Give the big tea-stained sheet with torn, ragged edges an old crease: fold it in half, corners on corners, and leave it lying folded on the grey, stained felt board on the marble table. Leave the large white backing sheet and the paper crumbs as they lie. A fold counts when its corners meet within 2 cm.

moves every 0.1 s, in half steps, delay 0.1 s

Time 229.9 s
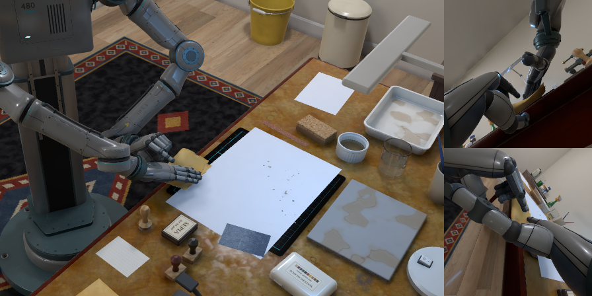C540 R481780541524597491582485555093t623508534i527641591m505650597r483641593l461620581e376701548 L481772562578531445474595518019t515479622i515426623m506464587r491469578l482468570e489733644

hold
hold
hold
hold
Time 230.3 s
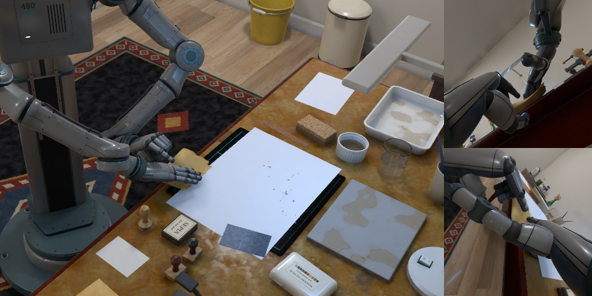C540 R481780541524597490583485555093t623508534i527641591m505650597r483641593l461620581e376700548 L481772562578531445474595518019t515479622i515426623m506464587r491469578l482468570e489733644

hold
hold
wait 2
L501500498t500495500i500510499
L504500498
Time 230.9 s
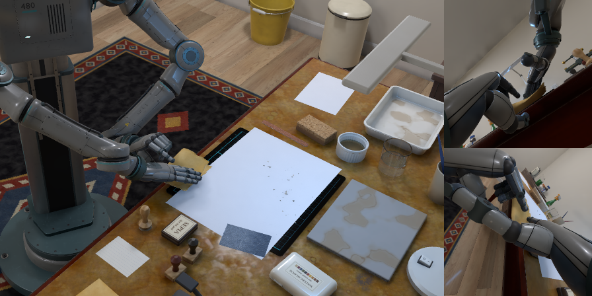C540 R481780541524597490583485555093t623508534i527641591m505650597r483641593l461620581e376700548 L481772562578531445474595518019t515479622i515426623m506464587r491469578l482468570e489733644

hold
Lt500496500
Lt500496500
hold
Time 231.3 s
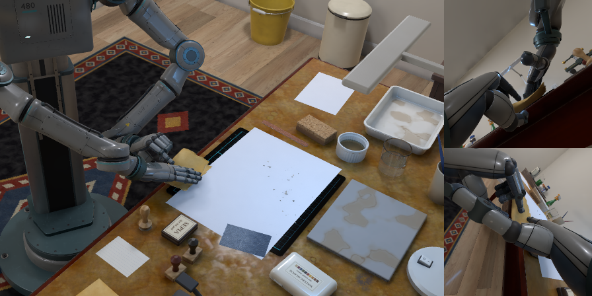C540 R481780541524597490582485555093t623508534i527641591m505650597r483641593l461620581e376700548 L481772562578531445474595518009t515474622i515435622m506464587r491469578l482468570e489733644

Lt500496500i500495501
Lt500496500
Lt500496500
Lt500496500
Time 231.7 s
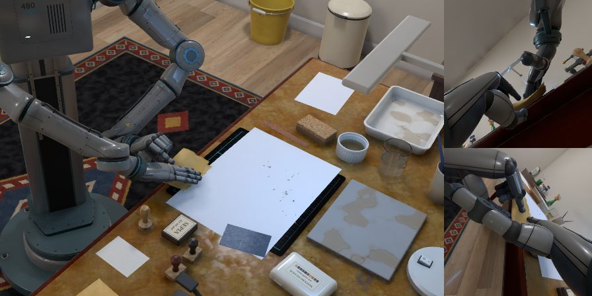C540 R481780541524597490583485555093t623508534i527641591m505650597r483641593l461620581e376700548 L481772562578531445474595518007t515469622i515432623m506464587r491469578l482468570e489733644

Lt499496500
Lt499496500
Lt500497500
Lt500497500
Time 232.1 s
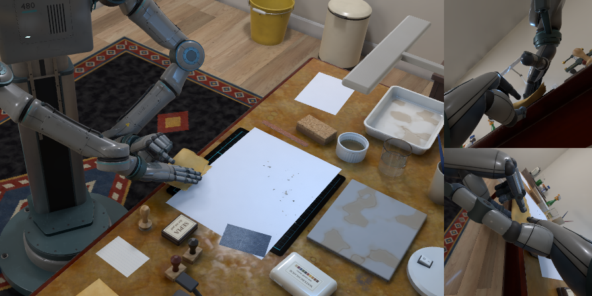C540 R481780541524597490583485555093t623508534i527641591m505650597r483641593l461620581e376700548 L481772562578531445474595518003t515465622i516431623m506464587r491469578l482468570e489733644

Lt500497500
Lt500497500
Lt500497500
Lt500496500
hold
Lt500496500
Lt500495500
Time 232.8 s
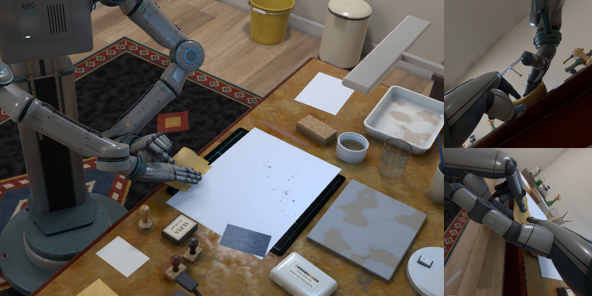C540 R481780541524597490583485555093t623508534i527641591m505650597r483641593l461620581e376700548 L481772562578531445474595518000t515460623i516431623m506463587r491469578l482468570e489733644

hold
Lt500494499
Lt499493499
hold
Lt501484492i502517497m500502497r500500498l501500499
Lt504470482i505532490m500502496r501501496l501501497
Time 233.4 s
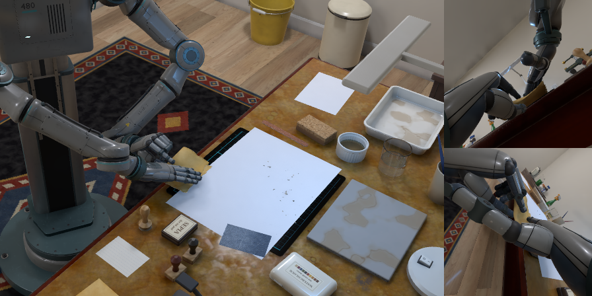C540 R481780541524597490583485555093t623508534i527641591m505650597r483641593l461620581e376700548 L481772562578531445474595518000t516459624i516431623m506462588r491469578l482468570e489733644

Lt505461473i507541482l502501496
Li507535483m501502496r500501496l502501496
Lm501502496r500501496l502500496
Lm501502496r500501496l501501496
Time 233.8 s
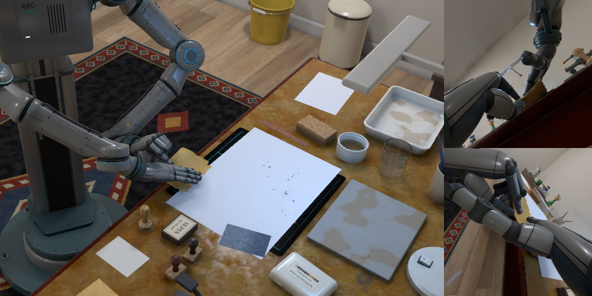C540 R481780541524597490582485555093t623508534i527641591m505650597r483641593l461620581e376700548 L482772562578531445474595518000t517453621i516441622m506462586r492470574l483469565e489733644

Lm500502496r500501496l501501496
Lt504466477m500501497l500501497
Lt502477486i504525490m500501498r500500499l500500501
Lt499503497i501505498m500502500r500499503l500499505
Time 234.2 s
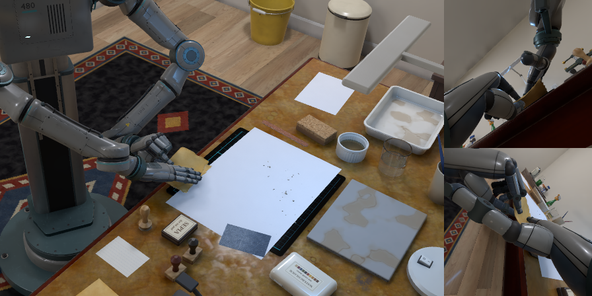C540 R481780541524597490582485555093t623508534i527641591m505650597r483641593l461620581e376700548 L482772562578531445474595518000t517453621i516440622m506462585r492471571l484470561e489733644

Lt498521501i499490501m500502500r500500505l499499505
Lt497525501i498487501r500500504
Lt497524502i497485502m500500502r500499503l499500502
Lt499510501i499494501r499498503l500499505
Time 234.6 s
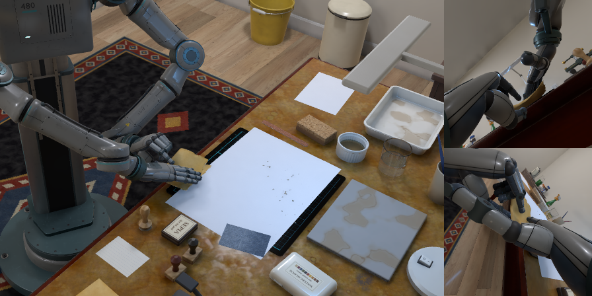C540 R481780541524597490582485555093t623508534i527641591m504650597r483641593l461620581e376700548 L481772562578531445474595518009t515472622i516431623m506464585r492471575l482469566e489733644

Lt500501500
L500500500
Li500501500l500499502
hold
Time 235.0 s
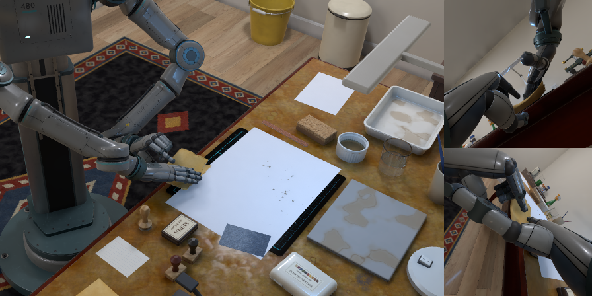C540 R481780541524597490582485555093t623508534i527641591m504650597r483641593l461620581e376700548 L481771562578531445474595518016t515477622i515428623m506464586r491468579l482468570e489733644

hold
hold
hold
hold
L505500507
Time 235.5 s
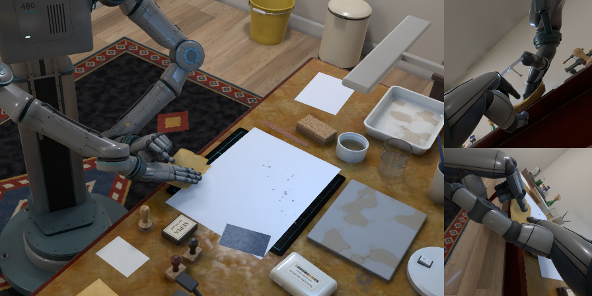C540 R481780541524597490582485555093t623508534i527641591m504650597r483641593l461620581e376700548 L481771562578531445474595518015t515476622i515428623m506464586r491468579l482468570e489733644

L509498515
L510500519
L510500519
L509500518
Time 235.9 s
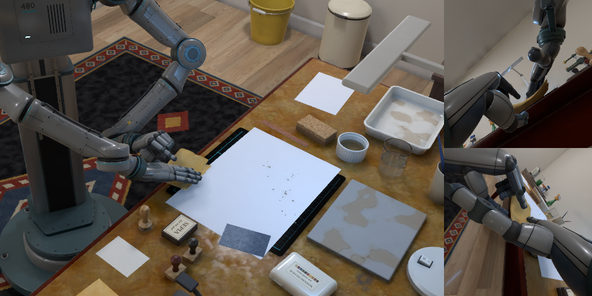C540 R481780541524597490582485555093t623508534i527641591m504650597r483641593l461620581e376700548 L483771565578531445474595518015t515476622i515428623m506464586r491468579l482468570e490732646

L510500516
L507500511
hold
hold
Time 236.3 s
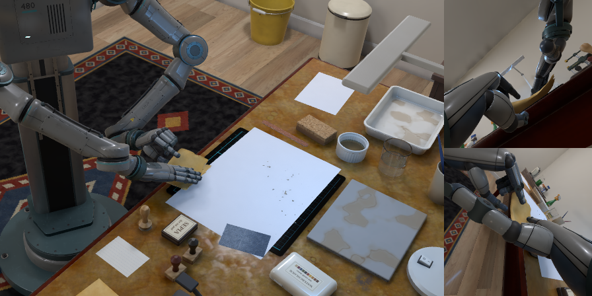C540 R481780541524597490582485555093t623508534i527641591m504650597r483641593l461620581e376700548 L485771568577531445474595518015t515476622i515428623m506464586r491468579l482468570e492730649

hold
L500504497t500496500i501509499
L498506496
Lt500496500
Lt500496500i500502500
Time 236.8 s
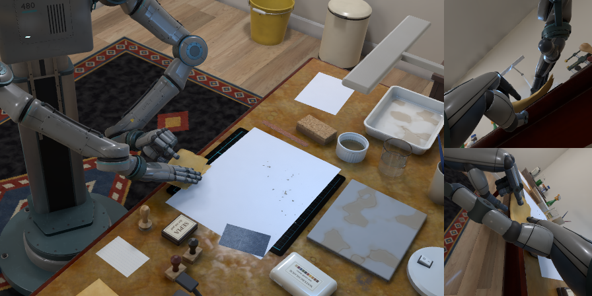C540 R481780541524597490582485555093t623508534i527641591m504650597r483641593l461620581e376700548 L484772568578531445474595518010t515474622i516435623m506464586r491468579l482468570e491731648

Lt500496500
Lt500496500
Lt500496500i500504499
Lt500495500
